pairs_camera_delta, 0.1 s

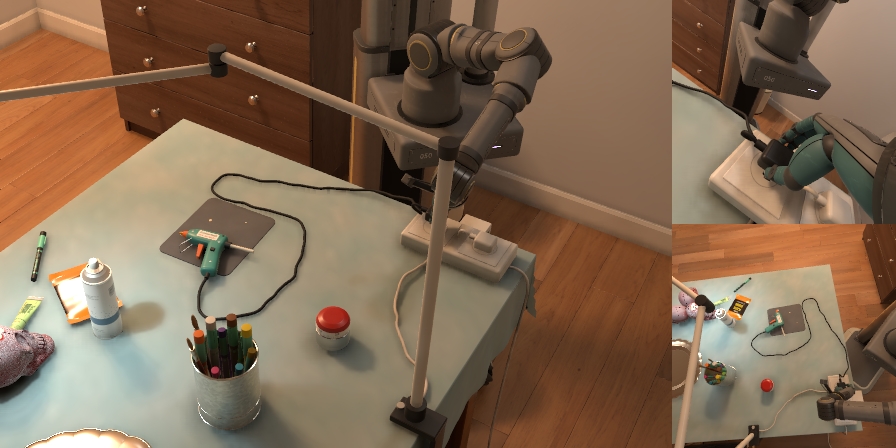R 205 -22 1748, -24 64 73, 51 -55 66, 29, tips 12 18 104, 18 60 105, 3 60 105. Camera 1188, 2 -76 -65

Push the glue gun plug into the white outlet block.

position x=+0 y=+3 z=+3 rotation rx=+0.0 ry=+0.1 rz=+0.0 grip=-15 thumb thumb_x=+7 thumb_y=+47 thumb_z=-28 index index_x=-2 index_y=-35 index_z=-17 middle middle_x=+2 middle_y=-18 middle_z=-8
